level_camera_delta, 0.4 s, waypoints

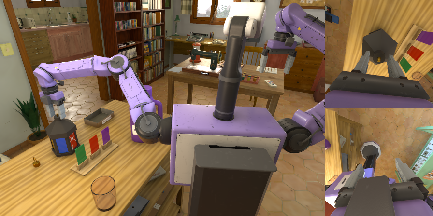R 482 258 833, 0 100 0, 100 0 -7, 94. L -503 495 836, 0 100 0, 96 0 -28, 51. Base. Camera 706, 1 47 88, 100 -1 0

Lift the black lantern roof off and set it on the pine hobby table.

R500500500 L500511500500500500500 B500500500
